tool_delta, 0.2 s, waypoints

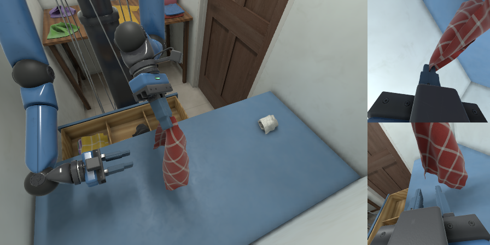R -168 535 257, 89 21 40, 36 19 -91, 30. L -31 353 265, 41 57 -72, 49 53 70, 2. Base. Camera 1444, 2 79 61, 100 -2 0

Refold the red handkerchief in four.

R502500506501504502500 L500498501506505505498 B500500500
